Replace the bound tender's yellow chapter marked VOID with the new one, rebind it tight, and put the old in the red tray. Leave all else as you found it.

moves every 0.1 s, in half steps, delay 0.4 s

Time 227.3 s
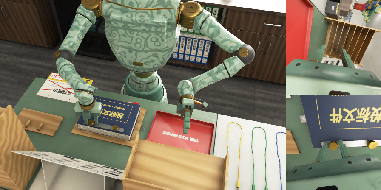C549 R442769442501600501599499517036e406724505 L549750416489519403496402481050e614701484

R500498500500384500500
R500498500500384500500e511510501
R500500500500384500500
R499500502500382500500
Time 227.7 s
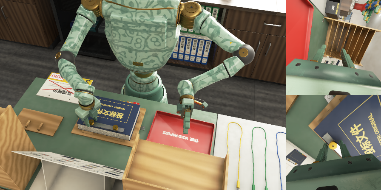C549 R442769442501600501549499587036e408726505 L549751416489519403496402481050e614701484

R499498502500382500500
R500498500500384500500e510512503
R500500500501384498500
R502500501501384498500
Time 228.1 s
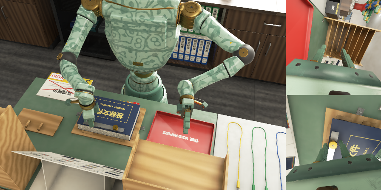C549 R442769442500600500463500593036e410727506 L549750416489519403496402481050e614701484

R500498500500384500500
R499500502500384500500
R499500502500384500500e510510503
R500498500501384498500
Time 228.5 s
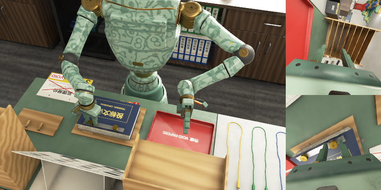C549 R442769442501600501404501529036e411729506 L549751416489519403496402481050e614701484

R502500501501384498500
R500500500500410500464
R500498500500458500500
R499498502500490500500
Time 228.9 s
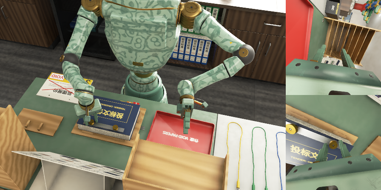C549 R442769442500600501418501443036e413731506 L549750416489519403496402481050e614701484

hold
R501498503500528500500
R501498503498576499500e500502500
R502498501498606499500
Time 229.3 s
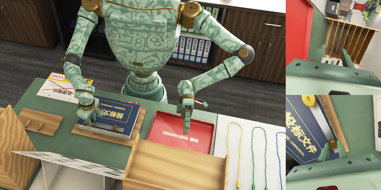C549 R441769442500600501457501410025e413731506 L548751416489519403496402481050e614701484

R502498501499616502500
R501498503499618502500
R501498503499618502500
R501498503499616502500e496496498
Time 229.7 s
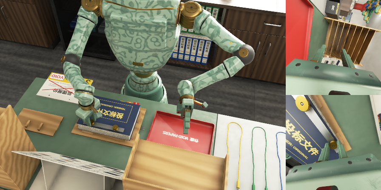C549 R441769442501600501427501432025e413731506 L548751416489519403496402481050e614701484

R501498503499616502500
R501498503499616502500
R501498503502616501500
R501498503502616501500
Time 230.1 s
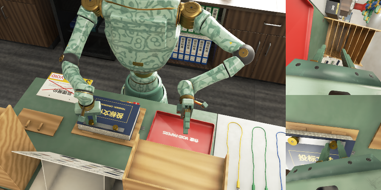C549 R442769442501600500401501514025e411729506 L548751416489519403496402481050e614701484

R501498503501616503500e497494496
R501498503501618503500
R503498504500618500500
R503498504500616500500
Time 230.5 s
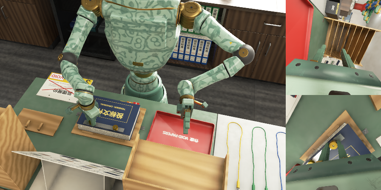C549 R442769442501600500449500586025e409727506 L549751416489519403496402481050e614701484

R503498504500616500500
R503498504500616500500e496494498
R503498504500616500500
R503498504499618502500
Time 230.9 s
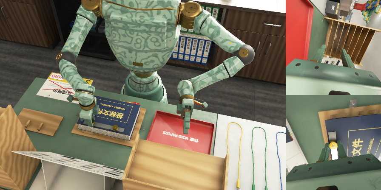C549 R442769442500600500535500594025e408725505 L548751416489519403496402481050e614701484

R503498504499618502500
R503498504500616500500
R503500504500616500500e496496498
R503500504500618500500
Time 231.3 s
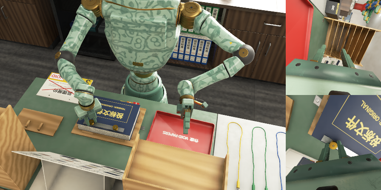C549 R442769442500600501595499531025e407723505 L548751416489519403496402481050e614701484

R503500504499616502500
R503500504499616502500
R504500505500616500500
R504500505501590498500
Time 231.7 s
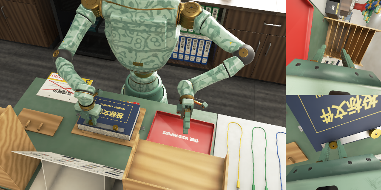C549 R442770442501600501584500445025e405722504 L548751416489519403496402481050e614701484

R504500505501544498500
hold
hold
R504498505500498500511
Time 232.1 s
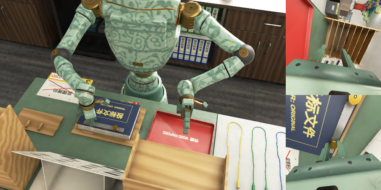C549 R442770442500600501513501401025e404719503 L548751416489519403496402481050e614701484

hold
hold
hold
R498500499501492498500e505508503
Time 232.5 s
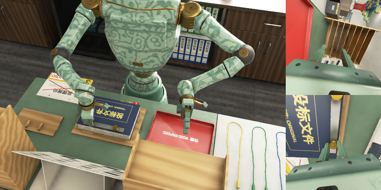C549 R442770442500600501502501400026e403719503 L548751416489519403496402481050e614701484

R500500500501450498500
R499500502500406500500
R499500502500388500500
R500500500500384500500
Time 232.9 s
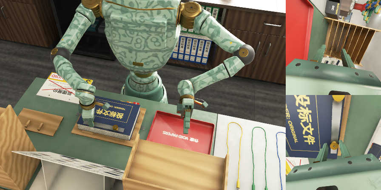C549 R442769442500600501503501400036e404719504 L549750416489519403496402481050e614701484

R500498500500384500500e508514502
R500498500500384500500
R500498500500384500500
R499500502500384500500
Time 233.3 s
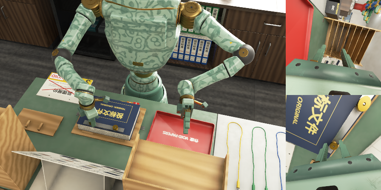C549 R442770442501600501567500426036e405721504 L549751416489519403496402481050e614701484

R499500502500384500500
R500498500500384500500e512512502
R500498500502384501500
R499500502502382501500
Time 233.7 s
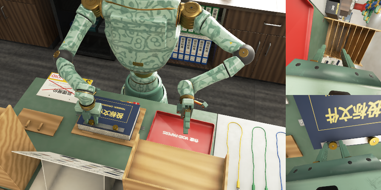C549 R442769442500600500600500505036e406724505 L549750416489519403496402481050e614701484

R500500500501382498500
R500500500501384498500
R500498500500384500500e510514503
R499498502500384500500
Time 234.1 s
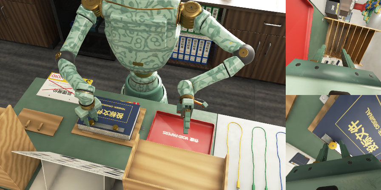C549 R442769442500600501559499581036e408725505 L549750416489519402496402481050e614701484

R499500502500384500500
R500500500498384499500
R500498500501384498500
R500498500501382498500e511508501
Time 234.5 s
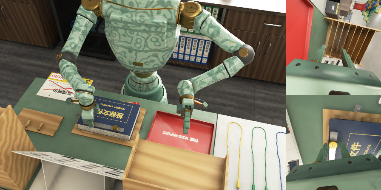C549 R442769442500600501473499596036e410728506 L549751416489519403496402481050e614701484

R500500500500384500500
R499500502500384500500
R500498500500384500500
R500498500501392498464e510510503
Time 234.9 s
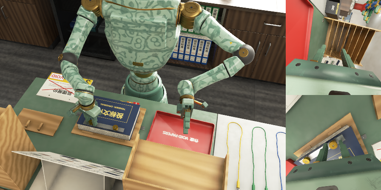C549 R442769442501600501408500539036e411729506 L549750416489519403496402481050e614701484

R499500502501432498500
hold
hold
R501500503500508500500
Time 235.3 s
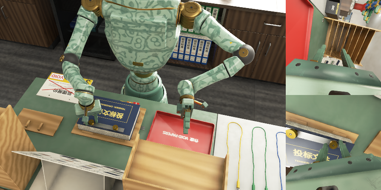C549 R442769442500600501411500454036e413731506 L548750416489519403496402481050e614701484

R501500503500548500500
R502500501500590500500
R502500501499610502500
R501500503499612502500
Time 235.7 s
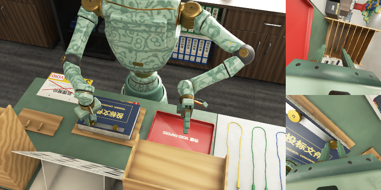C549 R441769442501600501421501438024e413731506 L549750416489519403496402481050e614701484

R501500503499612502500e497498501
R501500503499612502500
R501502503499612502500
R501502503500612500500
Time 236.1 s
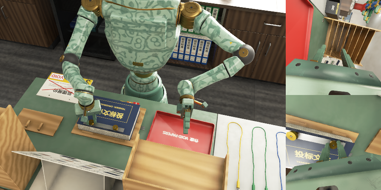C549 R442769442500600501400500500023e411729506 L548750416489519403496402481050e614701484

R501502503500612500500
R501502503500612500500
R501502503500612500500e498496499
R501502503500612500500
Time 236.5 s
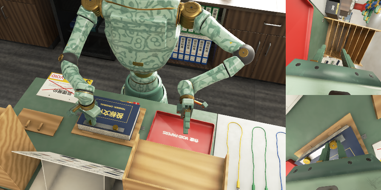C549 R442769442500600500435500576023e410728506 L549750416489519403496402481050e614701484

R501502503500612500500
R501502503500612500500
R501502503500612500500
R501502503500612500500e496496498
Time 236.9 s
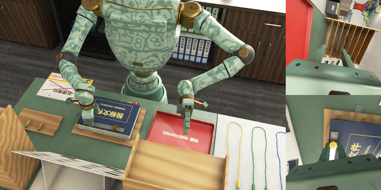C549 R442769442500600500514500599023e409726505 L549750416489519403496402481050e614701484

R503502504500612500500
R503502504500612500500
R503502504500612500500
R503502504500612500500
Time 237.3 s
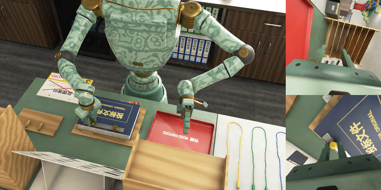C549 R442769442500600500584499554023e407724505 L549751416489519403496402481050e614701484

R503502504500612500500e496496498
R503502504502612501500
R503502504502612501500
R503502504500604500500
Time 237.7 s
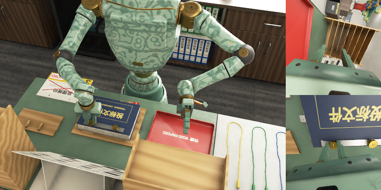C549 R442769442501600500596499472023e405722504 L548750416489519403496402481050e614701484

R503502504500564500500
R503502504500522500500
hold
hold
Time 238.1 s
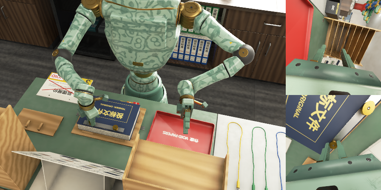C549 R442769442501600501542500409023e404720504 L548750416489519403496402481050e614701484

R503502504500524500500
R503502504500546500500
R503502504500534500500
hold
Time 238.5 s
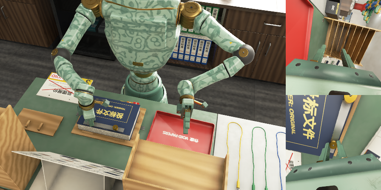C549 R442769442501600500524500403023e404720504 L548750416489519403496402481050e614701484

hold
R501502503503502499516
hold
R501500503500502500500
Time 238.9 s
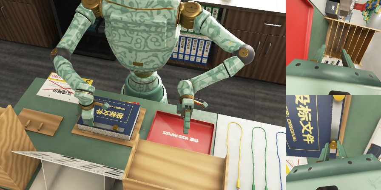C549 R442769442500600500504500400024e404719504 L549751416489519403496402481050e614701484

hold
R499494502500498500500
R491474504500486500500
R480454512499468502508e478488507
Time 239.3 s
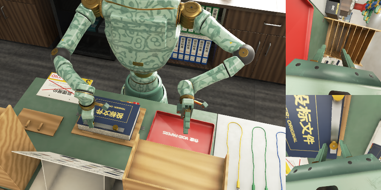C549 R442770442501600501503501400040e404719504 L549750416489519403496402481050e614701484

R463462523500438500500
R447482531500412500513
R438490535502400501500
R437492537502398501519e462512541
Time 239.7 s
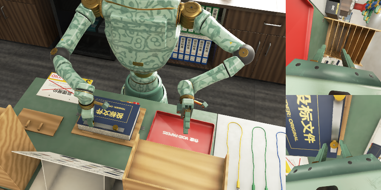C549 R441766443500600500510500401040e401717504 L549751416489519403496402481050e614701484

R440492536503400499500e468514544
R440492536503400499500e469510542
R440490536502400501500e471510541
R440492536502398501500
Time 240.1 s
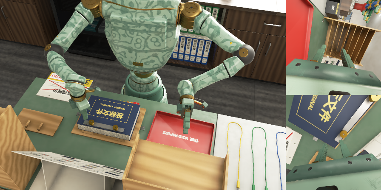C549 R429762450500600499570500428058e392719513 L548750416489519403496402481050e614701484

R439492533502398501500
R438490535502400501500e478510542
R440490536502400501500e482512543
R440492536502398501500e478502542
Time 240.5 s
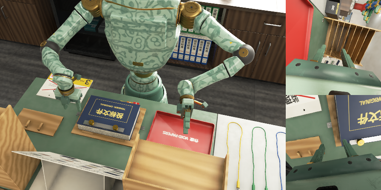C549 R416760457500600500600500497059e385721523 L548751416489519403496402481050e614701484

R440492536502398501500e475494543
R445492532502406501500e479494539
R465494520500442500500e487494525
hold
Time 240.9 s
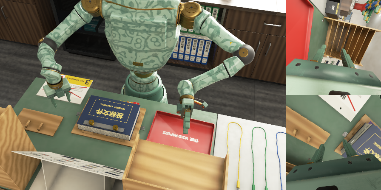C549 R402758465500600500573500568059e380723533 L549750416489519403496402481050e614701484

hold
hold
hold
B493501499
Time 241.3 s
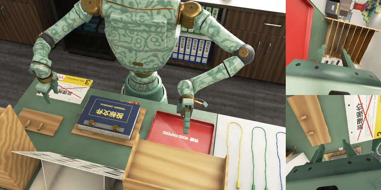C549 R392757470500600500527500596059e377722538 L548750416489519402496402481050e614701484

B481502497
B469502495
B457503494
B448504493
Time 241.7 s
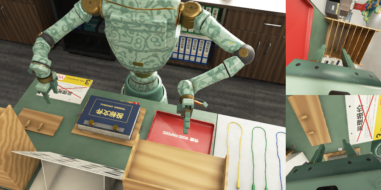C549 R392757470500600500527500596059e377722540 L548751416489519403496402481050e614701485

B442505492
B440505491
B440505491
B443505491
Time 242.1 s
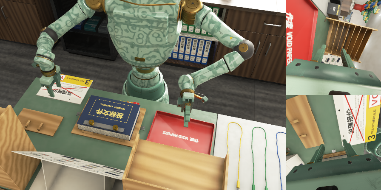C549 R395757487500600500529500596059e382722559 L551751431487519403496402481050e618701500

B449505492
B458504494
B470502496
B483501498
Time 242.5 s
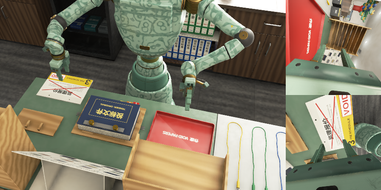C549 R401757516500600500531500595059e390722587 L555750455485519403495402481050e624701522

hold
hold
hold
hold
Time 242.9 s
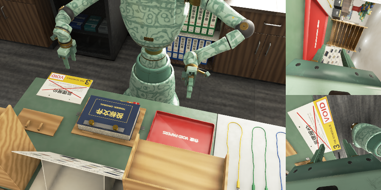C549 R406756533500600500533501594059e394722602 L558750470483519403495402482050e627701534

hold
hold
hold
hold
